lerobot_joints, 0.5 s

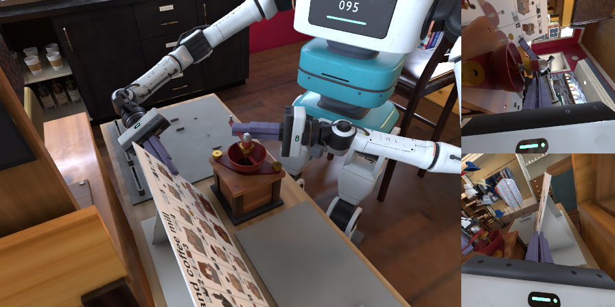R joints 53 38 -52 48 -45 70 -62, 621 -181 932, 25 92 -30, 78 -37 -50, 2. L joints 33 31 -72 113 -37 -14 -13, 439 -118 979, 51 -86 -1, 0 -1 100, 4. Torso joints 386. Base. Camera 932 274 1455, -57 -48 -66, -63 78 -3
{"right_j1.pos": 53.3, "right_j2.pos": 37.6, "right_j3.pos": -51.6, "right_j4.pos": 48.0, "right_j5.pos": -45.3, "right_j6.pos": 70.1, "right_j7.pos": -62.2, "right_grip.pos": 2, "left_j1.pos": 32.8, "left_j2.pos": 31.2, "left_j3.pos": -72.4, "left_j4.pos": 113.0, "left_j5.pos": -36.6, "left_j6.pos": -13.9, "left_j7.pos": -13.4, "left_grip.pos": 3, "t1.pos": 385.8, "forward.pos": 0.0, "left.pos": 0.0, "turn_left.pos": 0.0}

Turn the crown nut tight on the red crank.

{"right_j1.pos": 53.7, "right_j2.pos": 38.5, "right_j3.pos": -51.1, "right_j4.pos": 44.9, "right_j5.pos": -44.7, "right_j6.pos": 73.9, "right_j7.pos": -64.1, "right_grip.pos": 0, "left_j1.pos": 33.1, "left_j2.pos": 31.3, "left_j3.pos": -72.7, "left_j4.pos": 113.2, "left_j5.pos": -36.4, "left_j6.pos": -14.3, "left_j7.pos": -13.5, "left_grip.pos": 0, "t1.pos": 385.9, "forward.pos": 0.0, "left.pos": -0.1, "turn_left.pos": 0.0}
